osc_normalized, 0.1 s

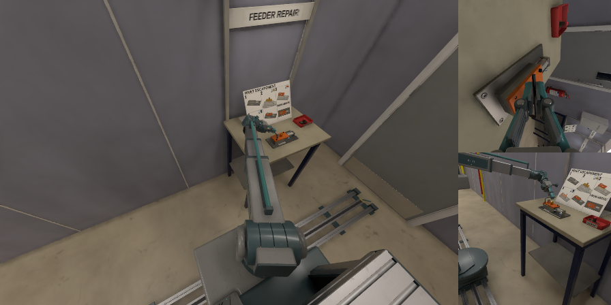R 632 -499 936, -18 -85 -50, -9 -49 86, 3. Base. Camera 24 139 1678, 58 -27 -77, -43 -90 0

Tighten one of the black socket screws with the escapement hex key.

[-0.013, -0.028, 0.000, 0.002, -0.001, -0.111, 1.00, 0.000, 0.000, 0.000]
